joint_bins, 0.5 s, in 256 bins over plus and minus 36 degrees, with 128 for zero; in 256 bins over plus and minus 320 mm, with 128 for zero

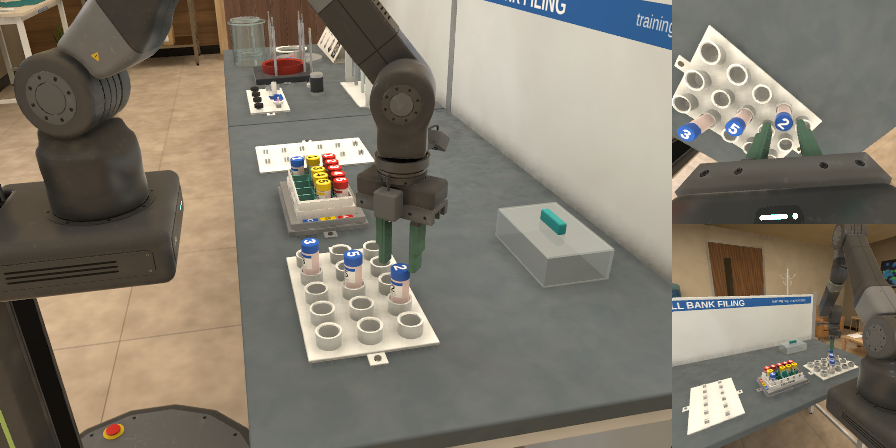R joints 20 48 93 0 39 -65, 484 -220 94, 0 0 -100, 71 -70 0, 35. Torso joints 525. Base. Camera 288 -889 502, 14 88 -46, 98 -18 -3

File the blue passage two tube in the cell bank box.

128 135 127 128 122 128 82 128 128 128 128
